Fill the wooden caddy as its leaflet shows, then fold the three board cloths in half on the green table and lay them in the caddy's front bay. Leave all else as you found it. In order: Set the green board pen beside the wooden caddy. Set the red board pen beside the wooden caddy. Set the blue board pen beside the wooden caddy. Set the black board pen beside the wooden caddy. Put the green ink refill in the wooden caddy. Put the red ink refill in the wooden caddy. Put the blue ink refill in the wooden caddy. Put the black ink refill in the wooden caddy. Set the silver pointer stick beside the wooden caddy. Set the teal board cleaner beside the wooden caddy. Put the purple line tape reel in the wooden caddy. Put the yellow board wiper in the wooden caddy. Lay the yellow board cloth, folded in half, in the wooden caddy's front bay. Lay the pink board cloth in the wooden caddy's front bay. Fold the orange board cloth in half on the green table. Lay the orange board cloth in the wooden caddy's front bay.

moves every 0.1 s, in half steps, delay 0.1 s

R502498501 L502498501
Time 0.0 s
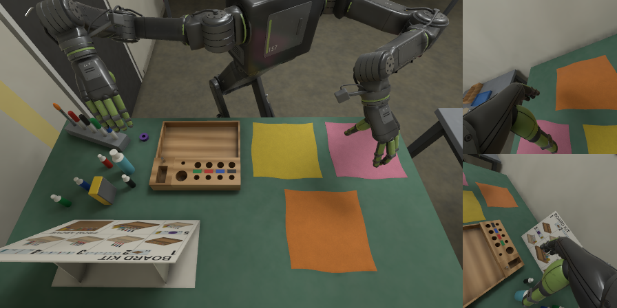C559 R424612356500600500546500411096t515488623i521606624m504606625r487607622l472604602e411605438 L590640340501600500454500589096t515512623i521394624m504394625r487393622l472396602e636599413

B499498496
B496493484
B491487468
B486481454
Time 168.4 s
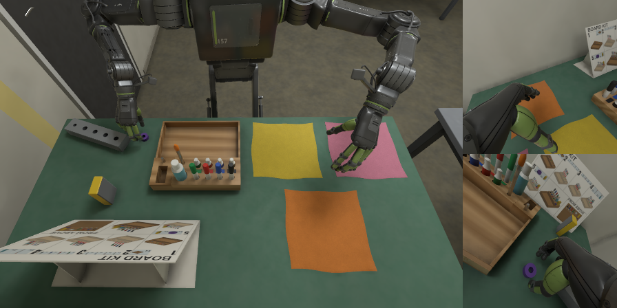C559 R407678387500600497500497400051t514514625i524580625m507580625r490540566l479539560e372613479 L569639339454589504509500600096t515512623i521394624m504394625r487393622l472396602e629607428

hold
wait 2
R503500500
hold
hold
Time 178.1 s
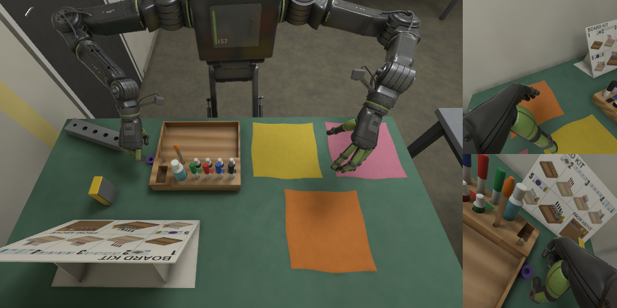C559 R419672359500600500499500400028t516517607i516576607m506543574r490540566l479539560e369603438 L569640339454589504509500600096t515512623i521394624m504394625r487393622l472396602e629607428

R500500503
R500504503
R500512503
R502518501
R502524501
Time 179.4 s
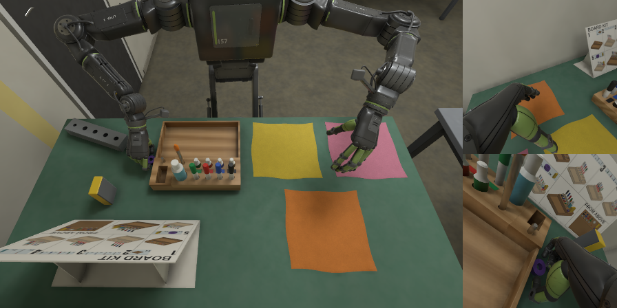C559 R419688359500600500499500400028t516517607i516576607m506543574r490540566l479539560e370607433 L569640339454589504509500600096t515512623i521394624m504394625r487393622l472396602e629607428

R499506502
hold
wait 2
Rt500505500i500495500
hold
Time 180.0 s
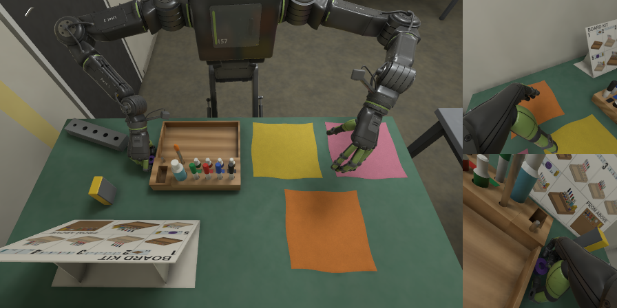C559 R419690359500600500499500400028t516517607i516576607m506543574r490540566l479539560e370607433 L569640339454589504509500600096t515512623i521394624m504394625r487393622l472396602e629607428

Ri501495500
Rt501502500i501495500
Rt501502500i501495500
Ri500495501
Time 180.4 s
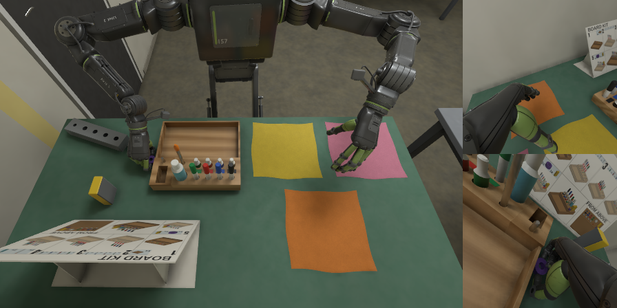C559 R419690359500600500499500400019t516522607i517570607m506543574r490540566l479539560e370607433 L569640339454589504509500600096t515512623i521394624m504394625r487393622l472396602e629607428

Rt500500499i500499500
Rt500503499i500498499m500500498r500500498l500500498
Rm500500497r500500497l501500497
Rt500505499i501496498m500500497r500500497
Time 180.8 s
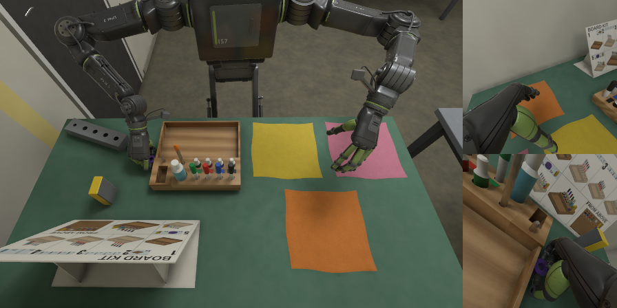C559 R419689359500600500499500400018t517522606i517567608m506543574r490540566l479539559e370607433 L569640339454589504509500600096t515512623i521394624m504394625r487393622l472396602e629607428

Ri501495498m500500497r500500497l501501497
Rm500500497r500500497
Rm500500497r500500497l500500498
Rm500500497r500500497l500500498
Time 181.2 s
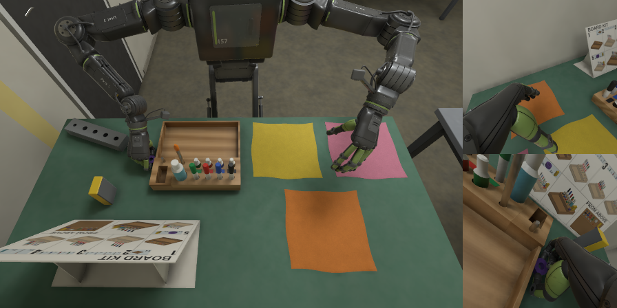C559 R419689359500600500499500400016t517524607i517568608m506544570r490540562l479540555e370607433 L569640339454589504509500600096t515512623i521394624m504394625r487393622l472396602e629607428

R502494501
R502488501m500500497r500501498l500501498
R499484502
R499482502
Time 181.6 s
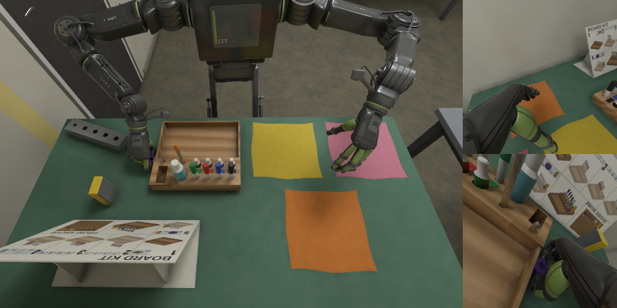C559 R419689359500600500499500400016t517524607i517568608m506544566r490540559l479540553e370607433 L569640339454589504509500600096t515512623i521394624m504394625r487393622l472396602e629607428

R502484501m500501499r500501499
R502488501
hold
hold
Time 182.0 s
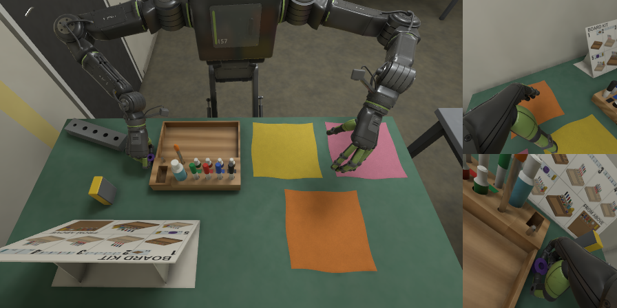C559 R419686359500600500499500400017t517524607i517568608m506544564r490541558l479541552e370606434 L569640339454589504509500600096t515512623i521394624m504394625r487393622l472396602e629607428

hold
hold
hold
R500500503
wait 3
R500494503
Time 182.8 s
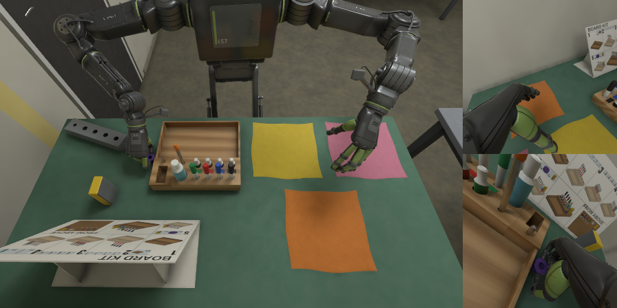C559 R419686359500600500499500400017t517524607i517568608m506545564r490541558l479541552e370607434 L569640339454589504509500600096t515512623i521394624m504394625r487393622l472396602e629607428

R500490503
R499484502
R499480502
R499476502
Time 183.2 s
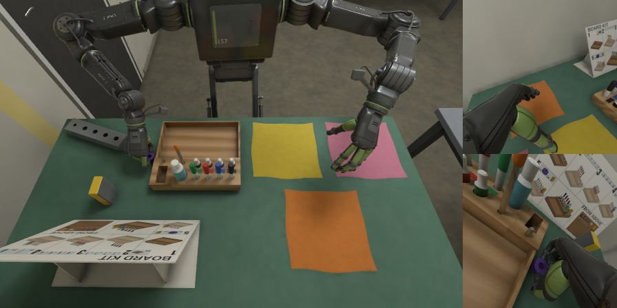C559 R419683359500600500499500400017t517524607i517568608m506545564r490541558l479541552e370606435 L569640339454589504509500600096t515512623i521394624m504394625r487393622l472396602e629607428

R500472500
R502470501
R500472503
R499472502
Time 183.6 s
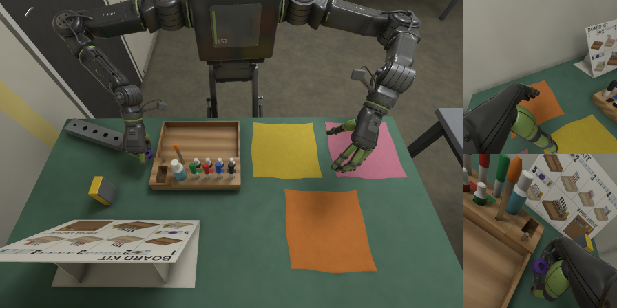C559 R419678359500600500499500400017t517524607i517568608m506545564r490541558l479541552e369605437 L569640339454589504509500600096t515512623i521394624m504394625r487393622l472396602e629607428

R502470501
R502470501
R502472501
R506472499
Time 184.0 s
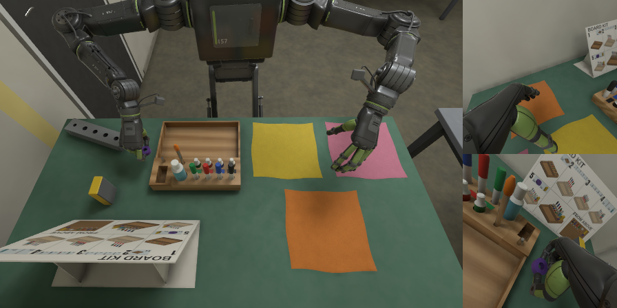C559 R419672359500600500499500400017t517524607i517568608m506545564r490541558l479541552e369604438 L569640339454589504509500600096t515512623i521394624m504394625r487393622l472396602e629607428

R511476495
R521482491e505490476 Le502500501
R528486488
R531492485
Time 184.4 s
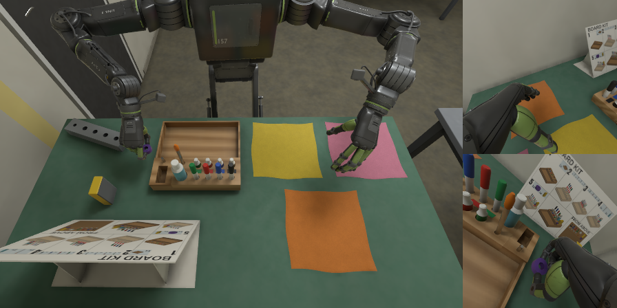C559 R422668357500600500499500400017t517524607i517568608m506545564r490541558l479541552e369603436 L569639339454589504509500600096t515512623i521394624m504394625r487393622l472396602e629607428

R532498486
R532498486
R531498485
R529498487
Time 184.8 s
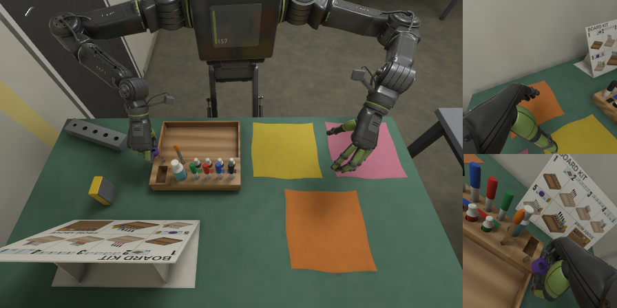C559 R429667354500600500499500400017t517524607i517568608m506545564r490541558l479541552e372602428 L569640339454589504509500600096t515512623i521394624m504394625r487393622l472396602e629607428

R527500490
R520504493
R512508497
R506508499
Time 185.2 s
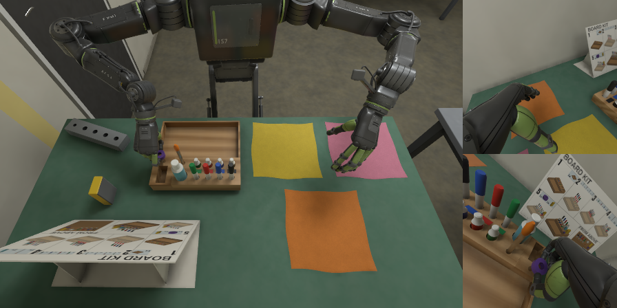C559 R435668351500600500499500400017t517524607i517568608m506545564r490541558l479541552e374603422 L569640339454589504509500600096t515512623i521394624m504394625r487393622l472396602e629607428

R500504500
R499502502
hold
hold
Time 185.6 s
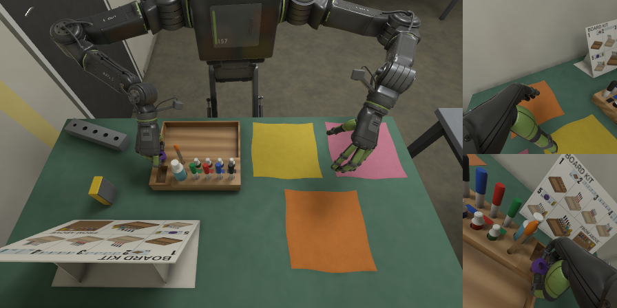C559 R435670351500600500499500400017t517524607i517568608m506545564r490541558l479541552e375603421 L569640339454589504509500600096t515512623i521394624m504394625r487393622l472396602e629607428

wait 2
R500500500
R500504500
R500508503
R500510503
R499510502
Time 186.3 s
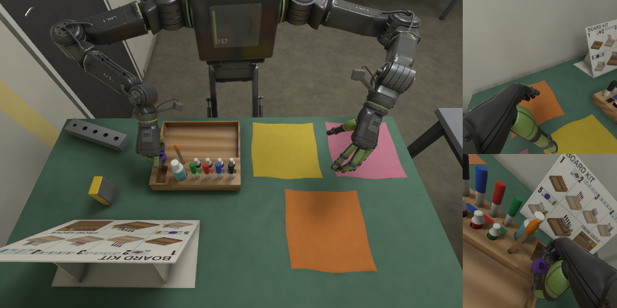C559 R435671351500600500499500400017t517524607i517568608m506545564r490541558l479541552e375604420 L569640339454589504509500600096t515512623i521394624m504394625r487393622l472396602e629607428

R499510502
R500510503
R500510503
R500508500
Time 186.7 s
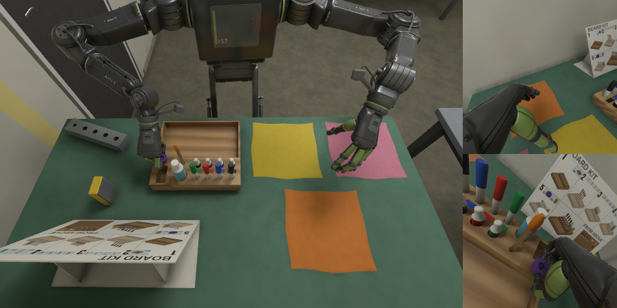C559 R435674351500600500499500400017t517524607i517568608m506545564r490541558l479541552e375605420 L569640339454589504509500600096t515512623i521394624m504394625r487393622l472396602e629607428

R500506500
hold
hold
hold
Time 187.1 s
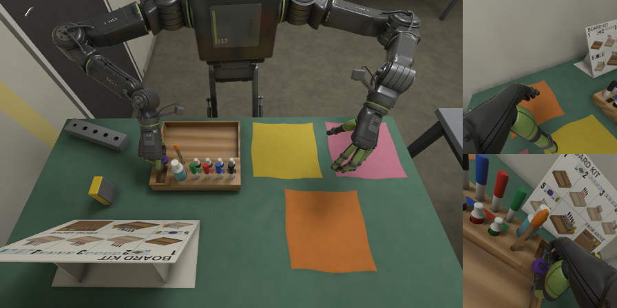C559 R435675351500600500499500400017t517524607i517568608m506545564r490541558l479541552e375605420 L569640339454589504509500600096t515512623i521394624m504394625r487393622l472396602e629607428

Rt499501499i500497499
Rt499500500i500499500
Rt500498500i500502500
Rt500495501i500504500
Rt499492500i499508499m500499502r500500502l500500502
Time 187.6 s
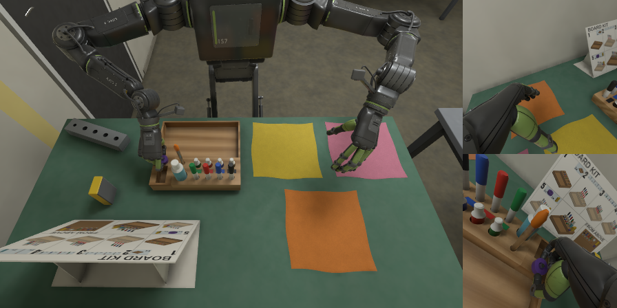C559 R435675351500600500499500400019t517523607i517569608m506545564r490541558l479541552e375605420 L569640339454589504509500600096t515512623i521394624m504394625r487393622l472396602e629607428

Rt499494500m500499505l501498503
Rt500498499i499504500m500500506r500499506l500499505
Rm500500506l500499504
Rm500500505r500499504l500500503
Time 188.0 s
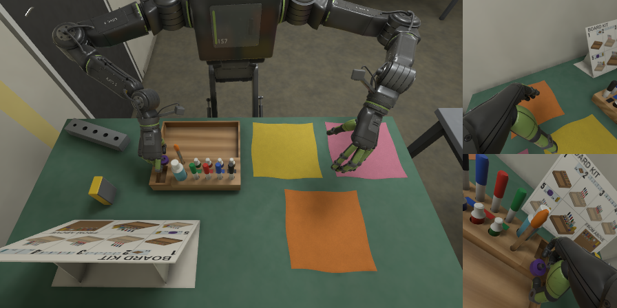C559 R435675351500600500499500400028t516517607i516577608m506544571r491540563l479539557e375605420 L569640339454589504509500600096t515512623i521394624m504394625r487393622l472396602e629607428

hold
Rr500500502l500500502
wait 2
R500492503
R500484503
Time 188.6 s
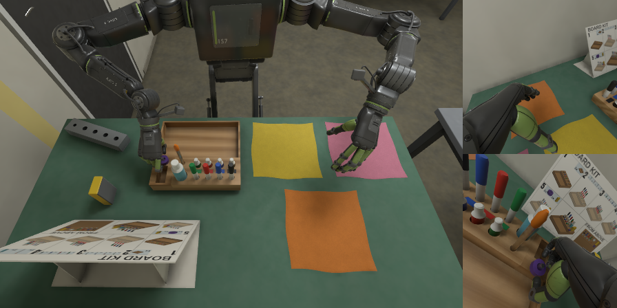C559 R435675351500600500499500400028t516517606i516577608m506544574r491540566l478539560e375605420 L569640339454589504509500600096t515512623i521394624m504394625r487393622l472396602e629607428

R499468502m500500501
R497456500e496482505
R494448498e494478508
R486442495e496482512
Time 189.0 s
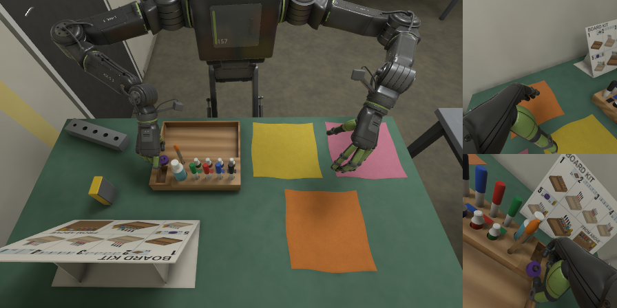C559 R435669351500600500499500400028t516517606i516577608m506544574r491540566l478539560e375603421 L569640339454589504509500600096t515512623i521394624m504394625r487393622l472396602e629607428

R475446487e493484517
R463456480
R445468470
R433478463498498499500
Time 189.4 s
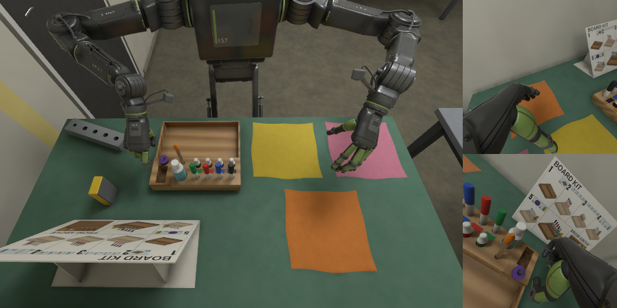C559 R430658348500600500499500400028t516517606i516577608m506544575r491540566l478539560e373599424 L569639339454589504509500600096t515512623i521394624m504394625r487393622l472396602e629607428

R423486459497498500500
R422492458
R420492457
R421492455498498499500
